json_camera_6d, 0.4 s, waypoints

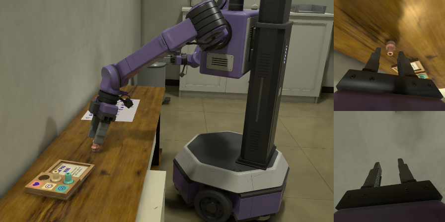R -42 -297 1887, -100 -3 -1, 0 34 -94, 44. L -231 85 1084, -32 94 14, 52 30 -80, 44. Base. Camera 502, 3 -94 -34
{"right": {"position": [-0.042, -0.297, 1.887], "rotation": [-0.033, 0.939, 0.341, -0.001, 0.341, -0.940], "gripper": 0.044}, "left": {"position": [-0.231, 0.085, 1.084], "rotation": [0.789, 0.182, 0.586, 0.522, 0.304, -0.797], "gripper": 0.044}, "base": [0.000, 0.000, 0.000]}

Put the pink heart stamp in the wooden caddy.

{"right": {"position": [-0.043, -0.297, 1.886], "rotation": [-0.031, 0.939, 0.342, -0.003, 0.342, -0.940], "gripper": 0.044}, "left": {"position": [-0.232, 0.101, 1.090], "rotation": [0.787, 0.178, 0.591, 0.528, 0.302, -0.793], "gripper": 0.044}, "base": [0.000, 0.000, -0.001]}
